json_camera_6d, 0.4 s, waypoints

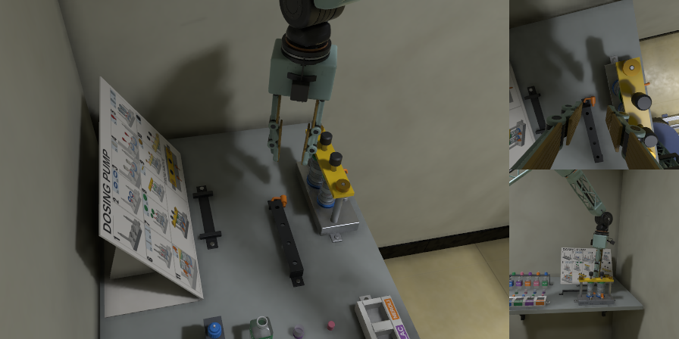R 80 -41 1039, -5 73 68, 99 13 -7, 49. Base. Camera 885, 4 -68 -73
{"arm": {"position": [0.080, -0.041, 1.039], "rotation": [0.140, -0.669, 0.730, 0.989, 0.133, -0.068], "gripper": 0.049}, "base": [0.000, 0.000, 0.000]}

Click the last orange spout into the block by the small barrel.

{"arm": {"position": [0.058, 0.053, 1.130], "rotation": [-0.040, -0.682, 0.731, 0.997, 0.021, 0.074], "gripper": 0.049}, "base": [0.000, 0.000, 0.000]}
